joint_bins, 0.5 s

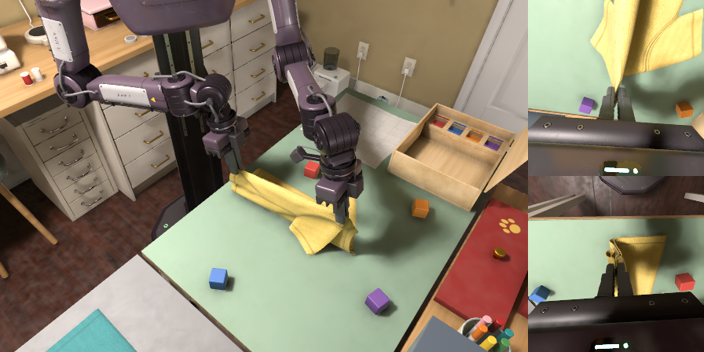R joints -3 11 -50 110 -13 -88 30, 316 50 94, 18 12 -98, -56 83 0, 4. L joints 15 6 -13 88 10 -92 36, 558 217 118, 18 12 -98, -57 82 -1, 5. Torso joints 855. Base. Camera 978 -103 759, -66 23 -72, 33 94 -1

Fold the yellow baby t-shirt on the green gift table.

135 125 114 134 130 120 135 14 118 137 135 154 129 116 125 16 128 128 128 128
